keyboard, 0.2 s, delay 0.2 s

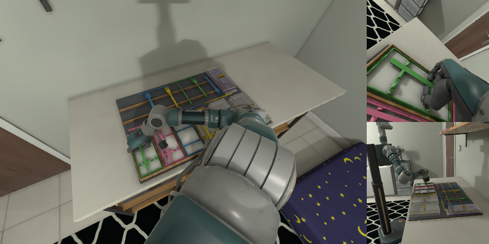R -195 635 287, -7 100 5, -92 -4 -40, 8, tips 18 30 107, 18 62 108, 6 45 64, -10 42 58, -22 41 52. Base. Head -56 55. Camera 657, 0 82 57, 100 0 0

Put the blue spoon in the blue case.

> d1 r16 w26 x1 index 0 2 0 middle 0 0 6 ring 0 1 4 little -1 1 3
